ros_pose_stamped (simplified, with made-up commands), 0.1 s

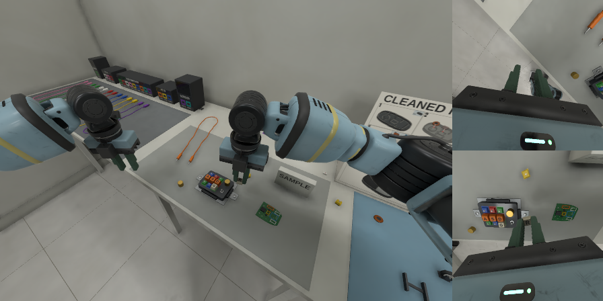R 499 -42 85, -1 2 -100, -31 -95 -1, 15. L 549 303 80, -1 0 -100, 0 -100 0, 30. Base. Head 0 43. Camera 215 0 457, 73 0 -68, 0 -100 0
right_pose: {position: {x: 0.4988, y: -0.0416, z: 0.0846}, orientation: {x: -0.987, y: 0.158, z: 0.008, w: 0.008}}
right_gripper: {position: 0.0151}
left_pose: {position: {x: 0.5485, y: 0.3034, z: 0.0801}, orientation: {x: 1.000, y: 0.002, z: -0.005, w: 0.000}}
left_gripper: {position: 0.0300}
base: {forward: 0.0000, left: 0.0000, turn_left: 0.000}
head: {pan: -0.001, tilt: 0.751}

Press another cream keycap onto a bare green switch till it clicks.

right_pose: {position: {x: 0.5181, y: 0.0138, z: 0.0844}, orientation: {x: -0.978, y: 0.210, z: 0.007, w: 0.008}}
right_gripper: {position: 0.0127}
left_pose: {position: {x: 0.5485, y: 0.3033, z: 0.0802}, orientation: {x: 1.000, y: 0.002, z: -0.005, w: 0.001}}
base: {forward: 0.0000, left: -0.0001, turn_left: 0.000}
head: {pan: -0.001, tilt: 0.750}
